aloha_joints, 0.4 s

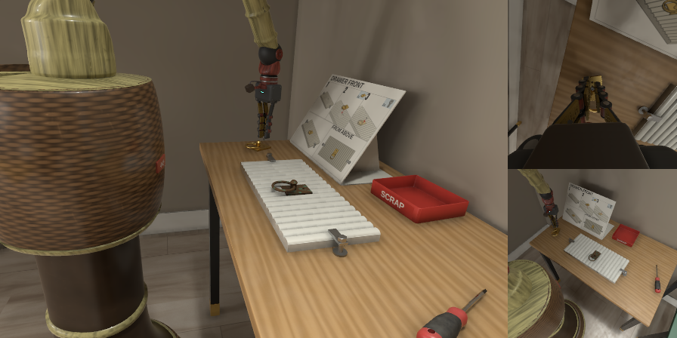R joints -49 45 25 80 0 31 10, 446 475 37, -1 -1 -100, 63 -77 0, 8. Torso joints 363. Base. Camera 430 -694 358, -2 93 -37, 100 3 4
[-0.851, 0.784, 0.433, 1.391, -0.002, 0.541, 0.168, 0.06, 0.363, 0.000, 0.000, 0.000]

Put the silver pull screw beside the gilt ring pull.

[-0.851, 0.803, 0.437, 1.379, -0.002, 0.529, 0.169, 0.04, 0.363, 0.000, 0.000, 0.000]
